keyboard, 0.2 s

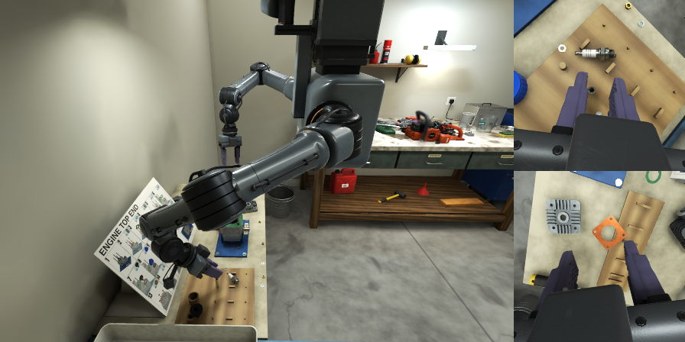R -118 504 1062, 0 98 -18, -89 -8 -44, 52. L -134 673 590, 53 79 31, 55 -4 -83, 27. Base. Camera 772, 0 46 89, 100 0 0

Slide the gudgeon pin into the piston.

R> a14 r15 w42 k2 e11 l2 L> d2 f13 w5 i2 e3 l1
